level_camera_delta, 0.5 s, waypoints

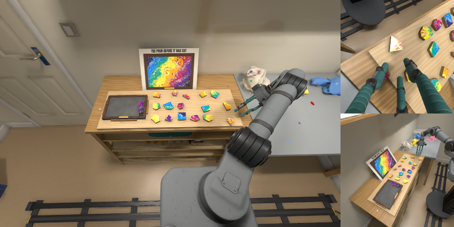R 444 739 545, -49 87 -2, -86 -48 -20, 48. Base. Camera 814, 0 82 58, 100 0 0

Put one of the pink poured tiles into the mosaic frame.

R499501501500500500500 B500450500
